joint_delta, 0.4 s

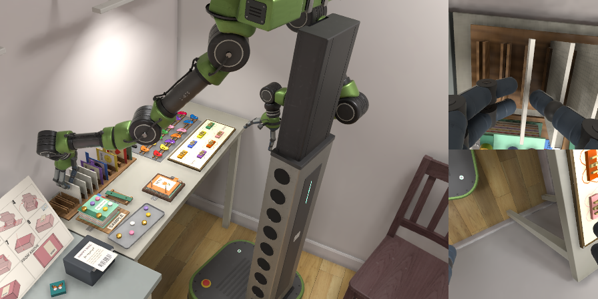R joints 0 -48 132 0 -100 0, 190 -220 129, 41 0 -91, 91 0 41, 126, tips 0 -75 146, 12 74 147, -12 74 147. L joints 38 34 46 36 -94 61, 557 517 99, 6 5 -100, 23 -97 -3, 12, tips 0 15 145, 12 -14 146, -12 -14 146. Torso joints 773. Base. Camera -586 1140 1179, 47 -66 -59, -78 -62 8

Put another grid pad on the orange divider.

Ri500500500m500500500 L484485527472512517488t500492500i500507500m500506500 B500500500
